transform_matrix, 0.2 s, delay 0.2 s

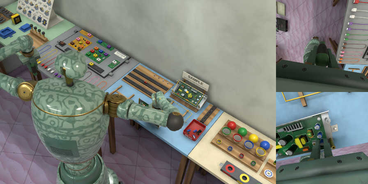R 273 -443 39, 1 0 -100, -50 -87 0, 11. L 337 357 257, 0 -1 -100, 78 -62 1, 29. Base. Camera -897 -521 1602, 66 11 -75, 20 -98 2
right matrix: 0.867 -0.499 0.006 0.273 -0.499 -0.867 -0.003 -0.443 0.006 -0.001 -1.000 0.039; gripper: 0.011
left matrix: 0.620 0.784 0.002 0.337 0.784 -0.620 -0.011 0.357 -0.008 0.009 -1.000 0.257; gripper: 0.029
base: 0.000 0.000 0.000

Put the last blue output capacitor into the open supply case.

right matrix: 0.867 -0.498 0.005 0.273 -0.498 -0.867 0.000 -0.443 0.004 -0.002 -1.000 0.040; gripper: 0.021
left matrix: 0.620 0.784 0.002 0.338 0.784 -0.620 -0.010 0.357 -0.007 0.008 -1.000 0.257; gripper: 0.019
